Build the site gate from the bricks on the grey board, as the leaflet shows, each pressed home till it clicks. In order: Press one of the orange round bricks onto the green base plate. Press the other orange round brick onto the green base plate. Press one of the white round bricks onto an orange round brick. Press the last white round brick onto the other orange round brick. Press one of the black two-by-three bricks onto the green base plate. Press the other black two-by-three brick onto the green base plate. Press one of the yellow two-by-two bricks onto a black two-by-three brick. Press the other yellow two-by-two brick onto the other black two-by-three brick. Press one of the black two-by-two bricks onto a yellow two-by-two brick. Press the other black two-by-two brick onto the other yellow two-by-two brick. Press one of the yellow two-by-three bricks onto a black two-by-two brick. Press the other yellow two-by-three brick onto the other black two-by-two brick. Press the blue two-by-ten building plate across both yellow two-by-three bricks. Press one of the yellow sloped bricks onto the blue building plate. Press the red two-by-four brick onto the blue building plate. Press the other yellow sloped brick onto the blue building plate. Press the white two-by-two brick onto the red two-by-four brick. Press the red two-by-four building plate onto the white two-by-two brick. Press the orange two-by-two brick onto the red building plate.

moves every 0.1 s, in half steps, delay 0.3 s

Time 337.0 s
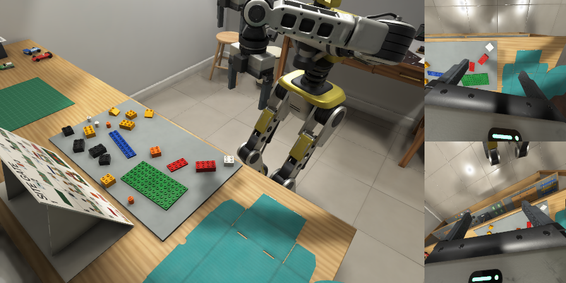C541 R519580501500600500558500419110e499537569 L526591410500600500559500419110e596548400

hold
B503500495
B512500484
B524499468
L494502500 B535499453
R496502501 B543498442
B549497434
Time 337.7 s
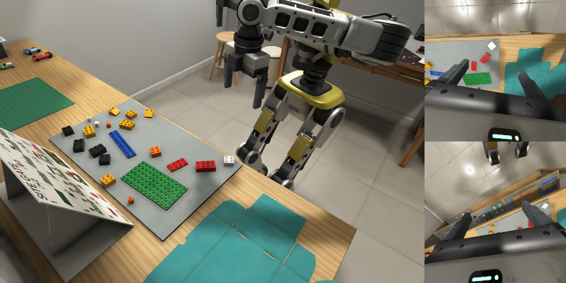C541 R515580502500600500554500416110e498537571 L517591411500600500555500416110e587548397

B552496430
L498502502 B551497430
R500500502 B548497434
B542497441
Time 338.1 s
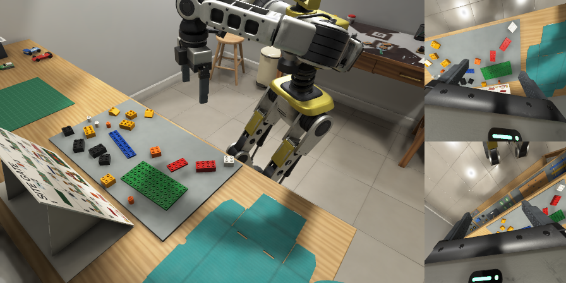C541 R497580509500600500537500407110e493537580 L481591419500600500538500407110e547548393

B534498453
L502498500 B523499467
B512500483
R504498498 L506498496 B503500498
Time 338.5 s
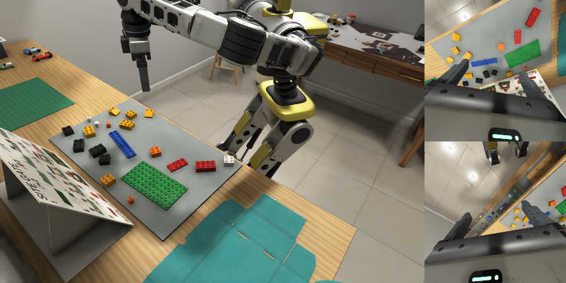C541 R481580519500600500520500402110e490537589 L449592433500600500521500402110e510548395

L504498498 B499500509
B499500517
B500500525
R498502498 L500500498 B500500533
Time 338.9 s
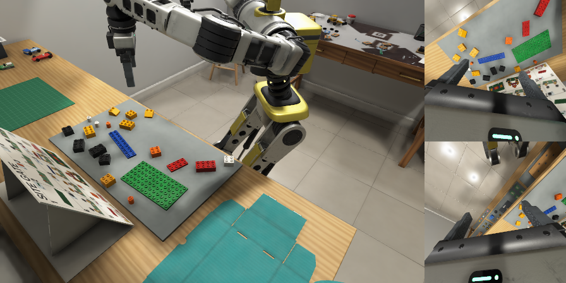C541 R479580520500600500518500402110e489537590 L446591435500600500519500402110e505548395

B500500540
R500500498 L502500498 B500500547
B501500554
B501500560
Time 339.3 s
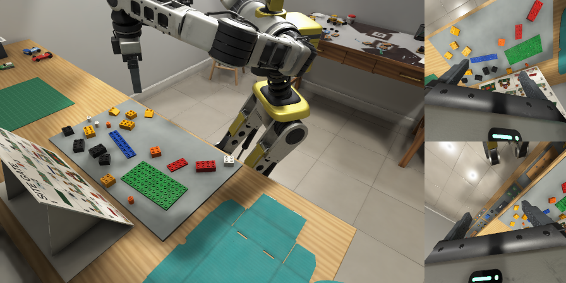C541 R477580512500600500528500404110e481537583 L452591424500600500528500404110e515548391

B500500565
B500500570
B500500575
R501500498 L501500498 B500500578
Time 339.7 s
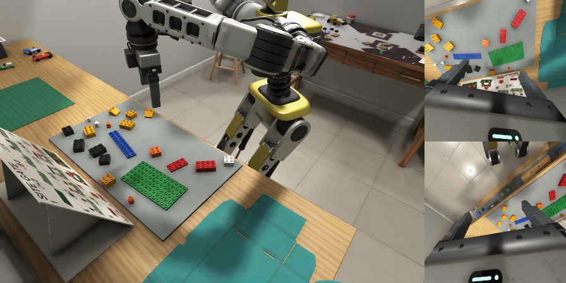C541 R475580496500600500544500410110e467537567 L466591406500600500544500410110e534548384

B500500580
B500500582
B500500583
B500500583
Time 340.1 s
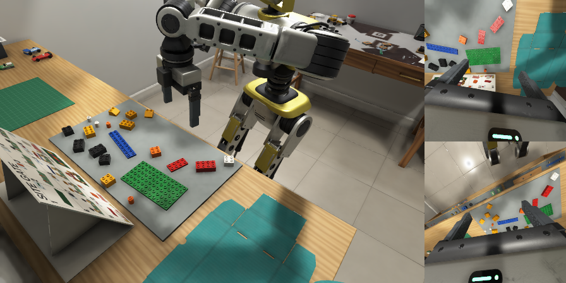C541 R478580474500600500566500425110e453537543 L494591384500600500566500425110e561548381

B500500582
B500500581
B500500579
B500500575
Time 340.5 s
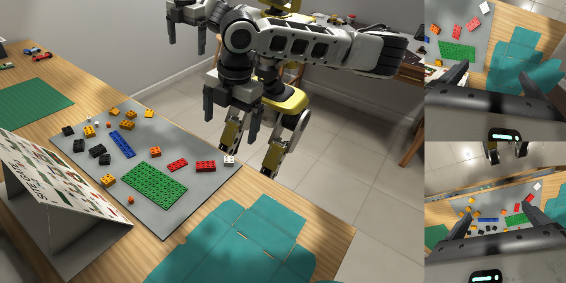C541 R485580456500600500581500441110e444537515 L520591372500600500581500442110e590548385

B500500571
B500500566
B500500561
L498500501 B500500555
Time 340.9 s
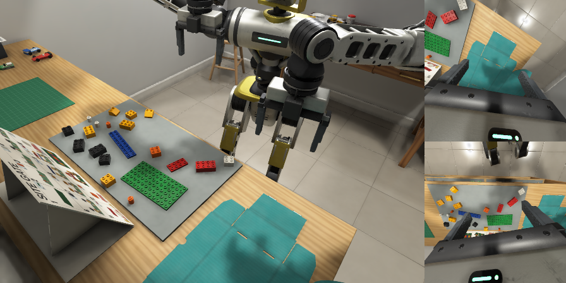C541 R498580439500600500593500464110e443537488 L553591366500600500593500464110e615548394

R498500501 B500500549
B500500542
B500500534
B500500526
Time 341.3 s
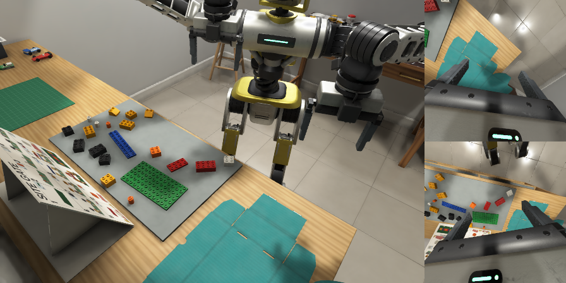C541 R507580430500600500597500477110e446537468 L572591366500600500598500478110e631548405

B500500518
R498500501 L497500499 B500500510
hold
hold
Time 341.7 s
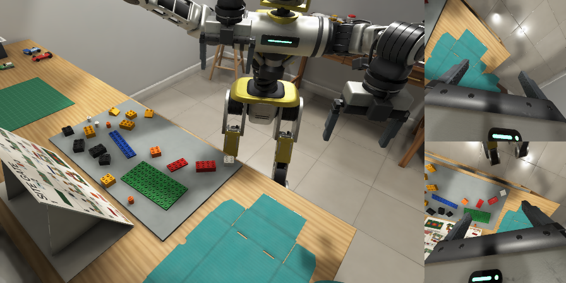C541 R513580426500600500599500486110e449537459 L583591368500600500599500487110e639548411

hold
hold
E499500
E484500
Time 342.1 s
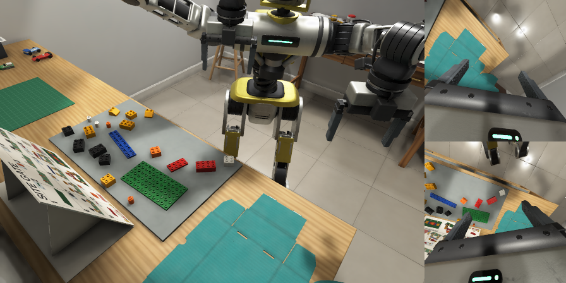C541 R513580426500600500599500486110e449537458 L583591367500600500599500487110e639548411

E456499
E422498
E394498
E380497
E382497
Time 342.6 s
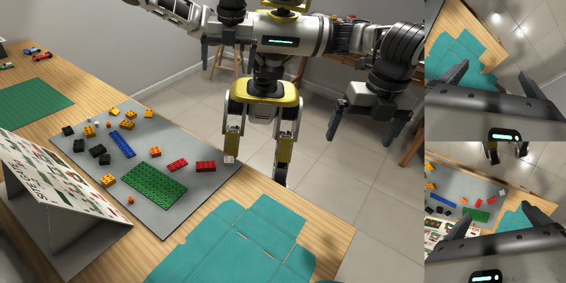C541 R513580426500600500599500486110e449537458 L583591367500600500599500487110e639548412

E402498
E436499
hold
hold
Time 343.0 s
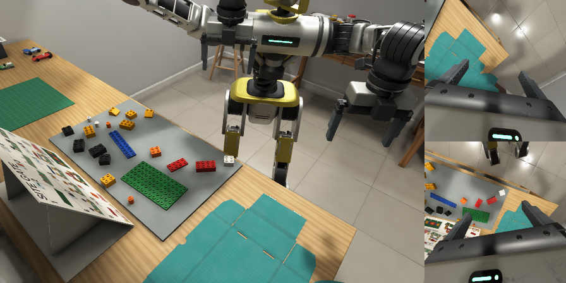C541 R513580426500600500599500486110e449537458 L583591367500600500599500487110e639548412

hold
hold
hold
hold
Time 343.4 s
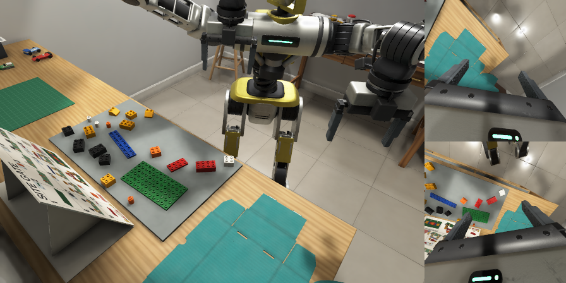C541 R513580426500600500599500486110e449537458 L583591367500600500599500487110e639548412

R477514507500508500460
R450532513500518500460
R424548518500526500460
R408558524500532500462
R402562528500534500500e441574583
R400562528500534500500e451578590
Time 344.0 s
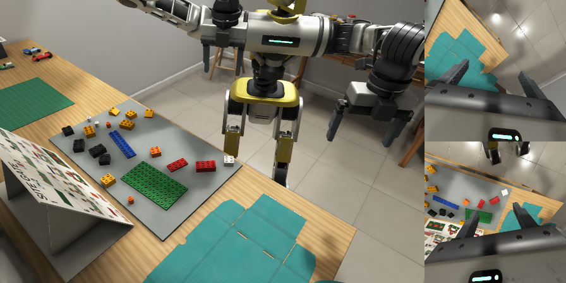C541 R506585428500600500597500478056e442544465 L583591367500600500599500487110e639548412

R401562526499536502500
R401562526501536503500
R401562526502534501500
R401562526500534500500
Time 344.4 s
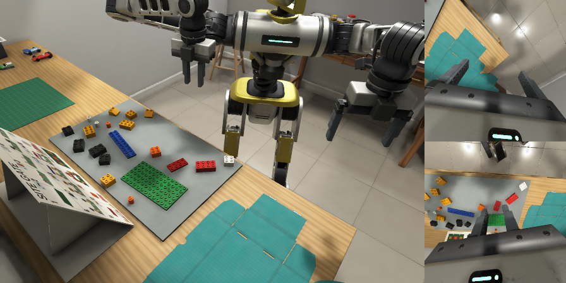C541 R485598434501600500589499454032e431561484 L583591367500600500599500487110e639548412

R400562528499536502500
R398562527501536503500e515564579
R399562525501534503500e519556570
R399562525499534502500e521532560
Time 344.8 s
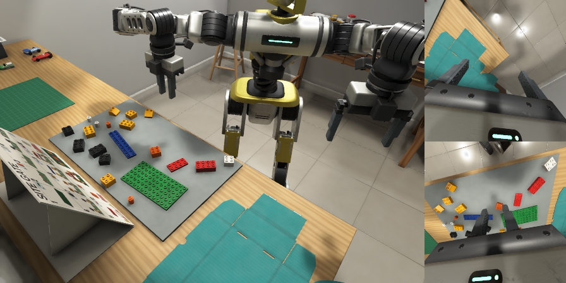C541 R463612440501600500573499432032e430579503 L583591367500600500599500487110e639548412

R399562525499536502500e520520553
R397560524499536502500
R397562524500536500500
R396562526500534500500
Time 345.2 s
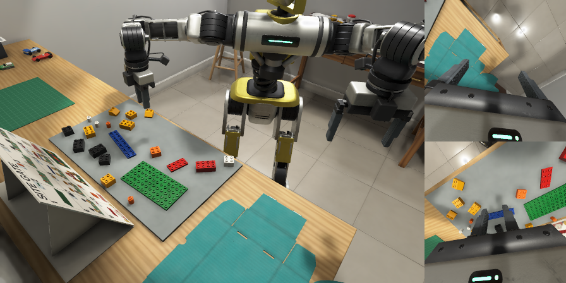C541 R442626446501600500553500415032e435587517 L583591367500600500599500487110e639548412

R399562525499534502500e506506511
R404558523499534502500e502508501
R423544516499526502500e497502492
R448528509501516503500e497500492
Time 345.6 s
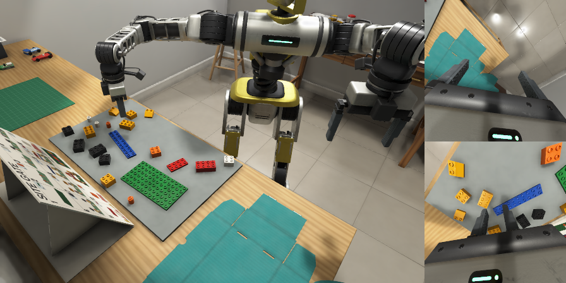C541 R421639452501600500529500404032e437589522 L583591367500600500599500487110e639548412

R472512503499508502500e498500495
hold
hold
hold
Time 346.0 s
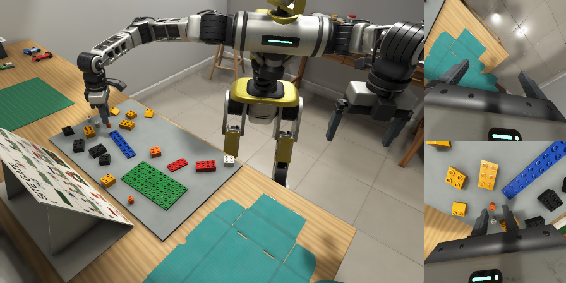C541 R407648456501600500512500401032e437589521 L583591367500600500599500487110e639548412

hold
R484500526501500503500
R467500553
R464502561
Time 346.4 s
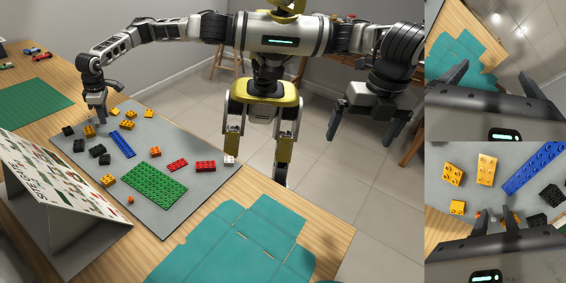C541 R406648456500600500512500401032e437589521 L583591367500600500599500487110e639548412

R471500550
R482500529
Re505510504
hold
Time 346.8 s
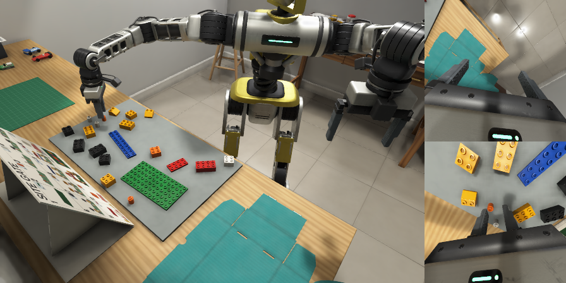C541 R399648468500600500512500401032e440590527 L583591367500600500599500487110e639548412

hold
R498522499500500500496
R498546499
R498548499
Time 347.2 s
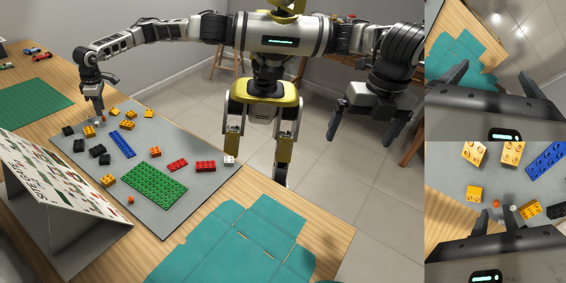C541 R399648469499600500512500401032e441592528 L583591367500600500599500487110e639548412

R501534498
R501518498
hold
hold
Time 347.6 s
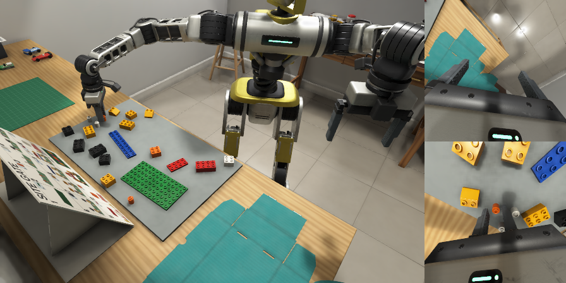C541 R399657468499600500512500401028e440591527 L583591367500600500599500487110e639548412

hold
R499502502500500500472
hold
hold
hold
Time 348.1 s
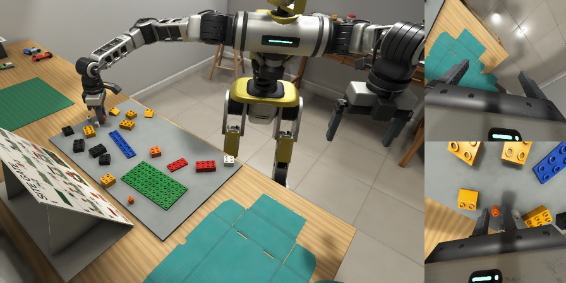C541 R399658468500600500512500401015e440591526 L583591367500600500599500487110e639548412

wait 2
R502474496501502498500e499502497
R509444491501504498500
R533432466500510500500
R559438441500518500500e488492482
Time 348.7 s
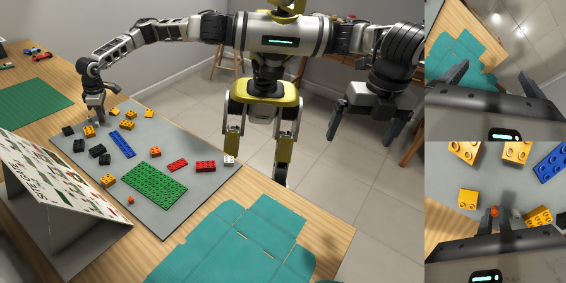C541 R399656468500600500512500401015e440592526 L583591367500600500599500487110e639548412

R575460422500522500500e482494466
R583484412500524500500e477486454
R588500412500524500500e473478442
R589506413500524500500e472466435
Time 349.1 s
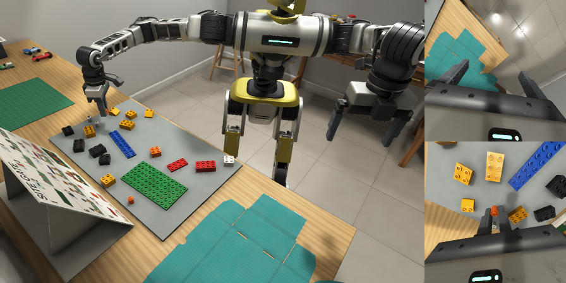C541 R409643457500600500500500400015e438590523 L583591367500600500599500487110e639548412

R588506410498526499500e472450422
R588506410499526497500e475444410
R588506410499524497500e484450399
R588508410498524499500e492456391
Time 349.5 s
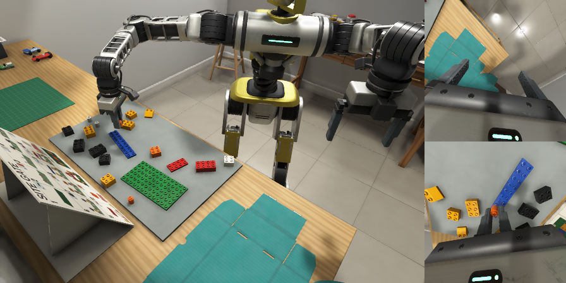C541 R428644437499600501482501402015e432582509 L583591367500600500599500487110e639548412

R588508410498526499500e503464385
R588506410498526499500
R587506409498526499500
R587506409498524499500
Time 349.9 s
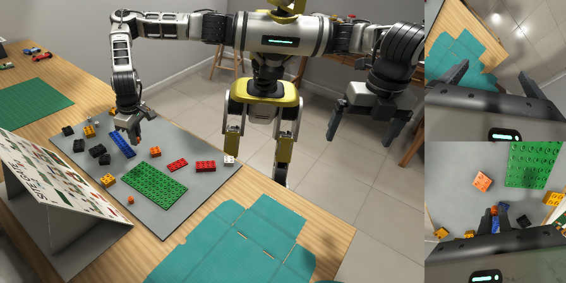C541 R447645418500600501464500407015e430572485 L583591367500600500599500487110e639548412

R585512413500524500500
R580518420500524500500
R556528444498516499500
R528534471498508499500
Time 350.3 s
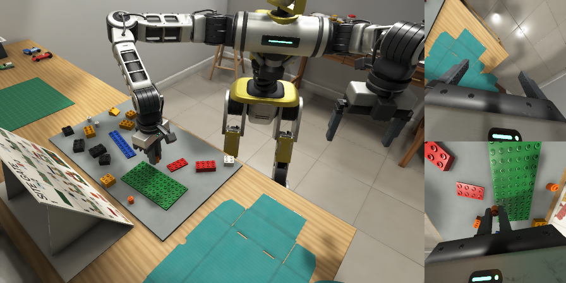C541 R465647398500600501447501415015e437568460 L583591367500600500599500487110e639548412

R506524492
hold
hold
R500500500
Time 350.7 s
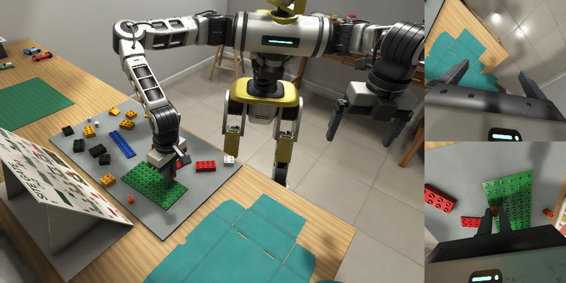C541 R473653390500600501441501420015e443571449 L583591367500600500599500487110e639548412

R504498502
R517490512
R531484525
R544496535e498488504
R548516539500500500500
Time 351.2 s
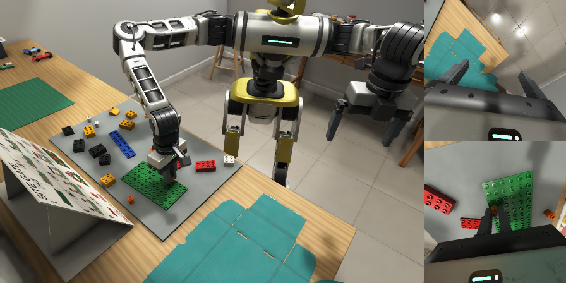C541 R474653391500600500441500419015e442570450 L583591367500600500599500487110e639548412

R532530525
R513536510
R502524501
hold
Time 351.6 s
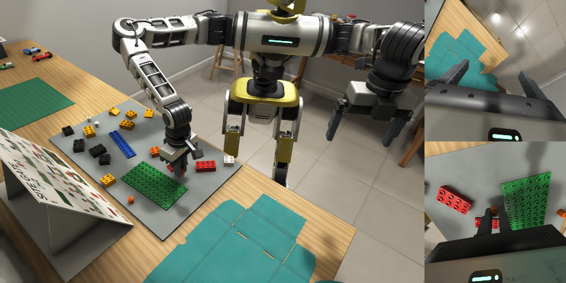C541 R483653398500600500441500419015e443570449 L583591367500600500599500487110e639548412

hold
R500500500500500500510
hold
hold
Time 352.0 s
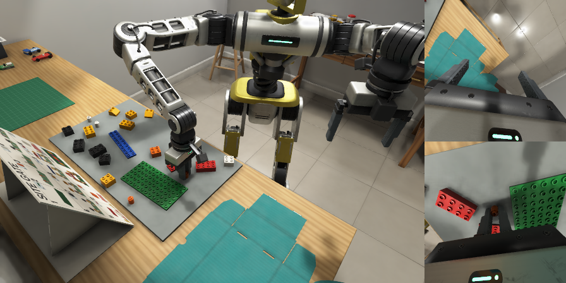C541 R483657398500600500441500419015e443571449 L583591367500600500599500487110e639548412

hold
hold
R503494497
R507488494
R507490494
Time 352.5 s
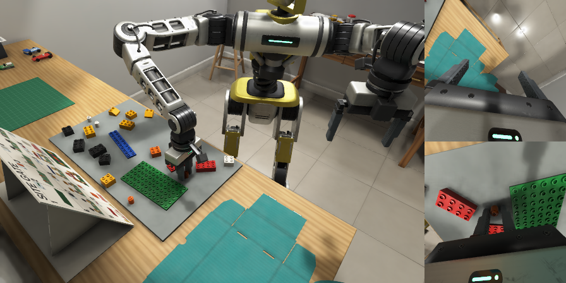C541 R483657398500600500441500419025e443571449 L583591367500600500599500487110e639548412

hold
hold
hold
R500500500500500500475
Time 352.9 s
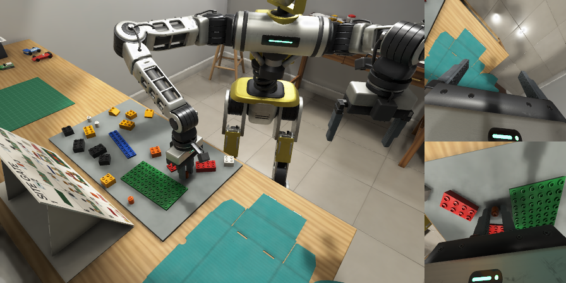C541 R485656397500600500441500419025e444570448 L583591367500600500599500487110e639548412

hold
hold
hold
hold
hold
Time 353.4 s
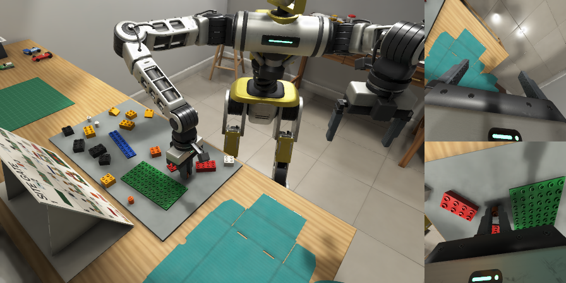C541 R485656397500600500441500419014e444570448 L583591367500600500599500487110e639548412

R496476498
R490456493
R464454477
R442472463500498500500
R452500470
R478524486
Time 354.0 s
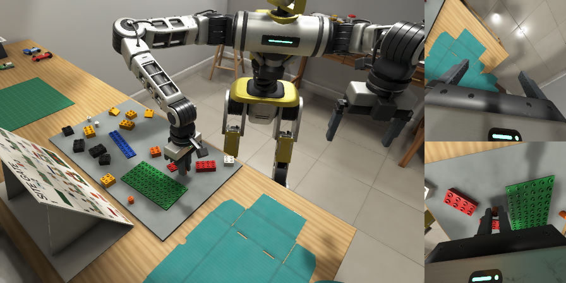C541 R479648394500600500441500419014e442568450 L583591368500600500599500487110e639548412

R495522496
hold
hold
hold
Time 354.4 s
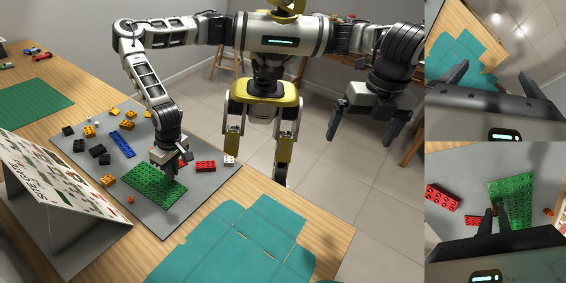C541 R475651391500600500442500419014e442570450 L583591367500600500599500487110e639548412

R500506500
R499514502
R499516502
R500512500
R500512500
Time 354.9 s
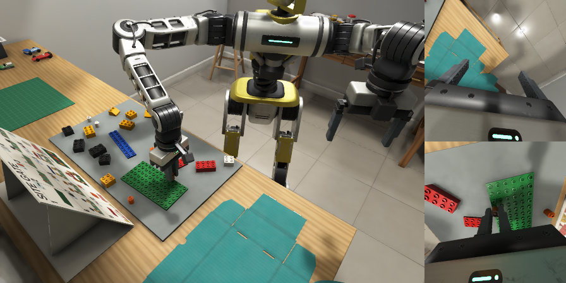C541 R475652391500600500441500419014e442570450 L583591367500600500599500487110e639548412

R500512500e505496494
R500514500e505496494
R500512500e501504498
hold
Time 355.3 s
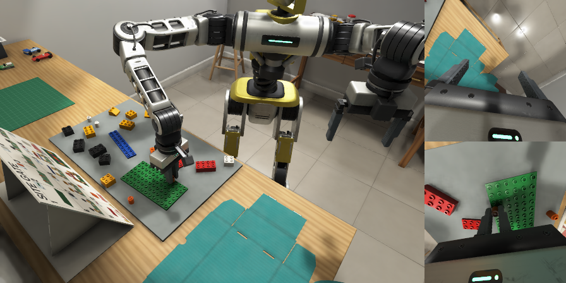C541 R474654391500600500441500419014e443570449 L583591368500600500599500487110e639548412

hold
R500508500
R500502500
hold
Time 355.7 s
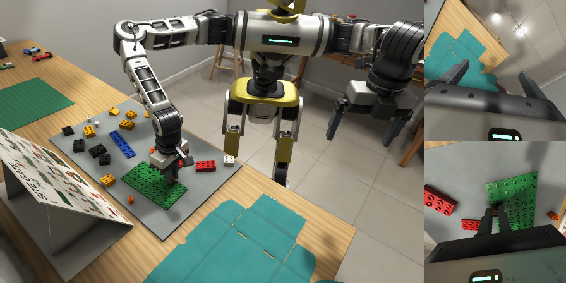C541 R474654391500600500441500419014e443570449 L583591368500600500599500487110e639548412

hold
hold
R500502500500500500513
hold
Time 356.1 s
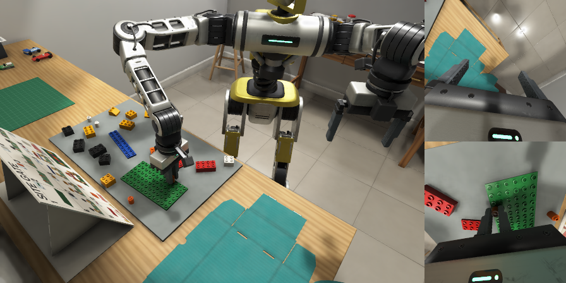C541 R474654391500600500441500419014e443570449 L583591367500600500599500487110e639548412

hold
hold
hold
hold
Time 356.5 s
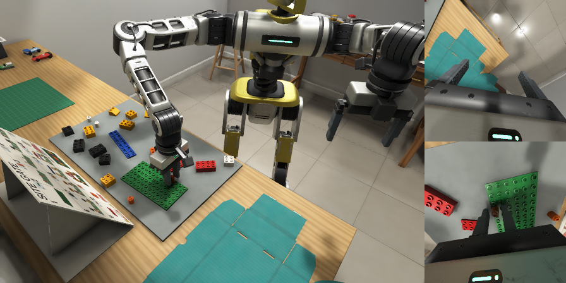C541 R474655391500600500441500419027e443570449 L583591367500600500599500487110e639548412

R497470497500502500500
R487442490500506500500
R454440466500516500500
R421460442500526500504
R405490429500530500500
R404512431500530500500
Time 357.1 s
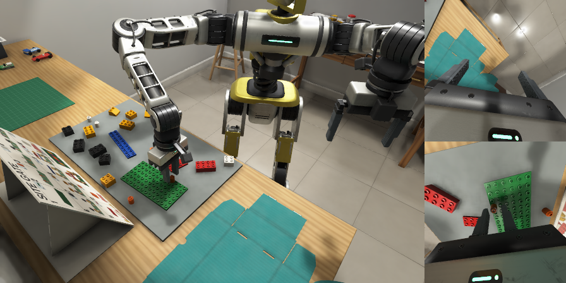C541 R472647389500600500439500421027e442568450 L583591368500600500599500487110e639548412

R422518445500524500500
R447514463499518502500
R475508482
R494502493
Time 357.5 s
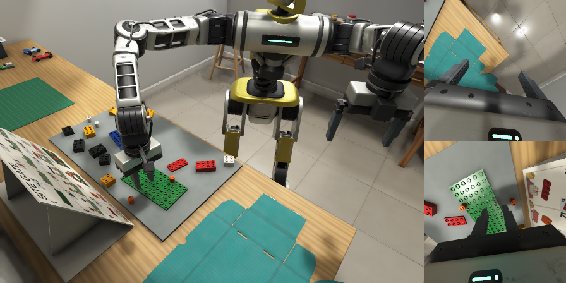C541 R452645375501600500423501436031e447571444 L583591367500600500599500487110e639548412

hold
R500500500500500500500
hold
R500504500
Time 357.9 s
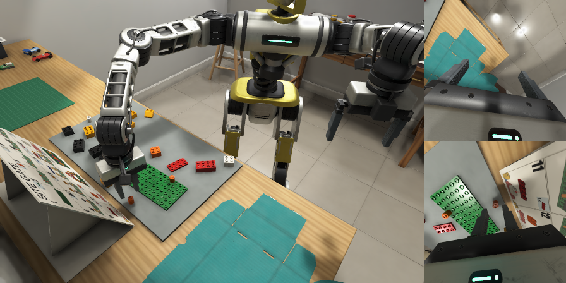C541 R447646372500600500420500440031e448573442 L583591367500600500599500487110e639548412

R498524499
R498544499
R499546502
R500536500
R500518500
